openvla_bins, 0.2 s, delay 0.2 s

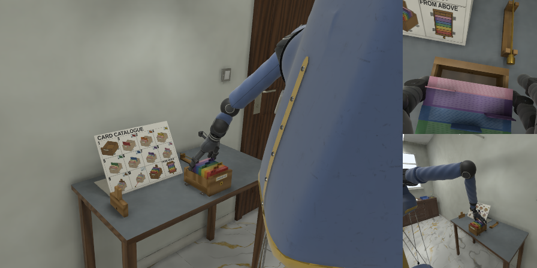R -1 145 1625, -35 70 62, 67 -28 69, 126, tips 0 -71 180, 15 84 178, -15 71 181. Base. Camera 788, 5 -94 -33

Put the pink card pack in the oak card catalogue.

128 128 128 128 128 128 225 128 127 128 128 129 128 128 129 128 128 128 128
